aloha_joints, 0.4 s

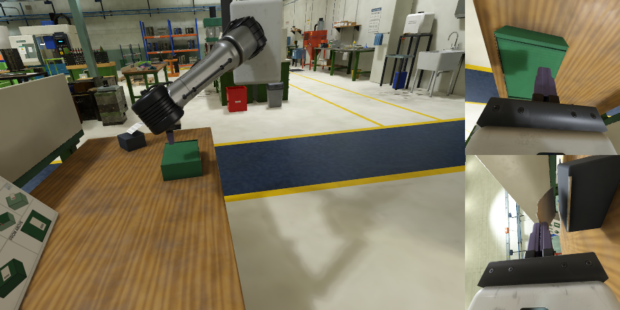R joints 60 42 -114 63 -115 -51 105, 616 -272 923, 71 70 0, 0 0 -100, 0. L joints 58 46 -88 127 59 -87 2, 357 163 972, 0 0 -100, 98 19 0, 0. Torso joints 472. Base. Camera 76 1099 1332, 3 -90 -43, -100 -1 -6
[1.006, 0.797, -1.530, 2.209, 1.037, -1.510, 0.036, 0.00, 1.048, 0.735, -1.992, 1.106, -2.012, -0.891, 1.824, 0.00, 0.472, 0.000, 0.000, 0.000]

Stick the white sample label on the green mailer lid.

[1.008, 0.797, -1.529, 2.211, 1.039, -1.512, 0.038, 0.00, 0.930, 0.840, -1.835, 1.546, -1.649, -0.758, 1.241, 0.00, 0.471, 0.000, 0.000, 0.000]
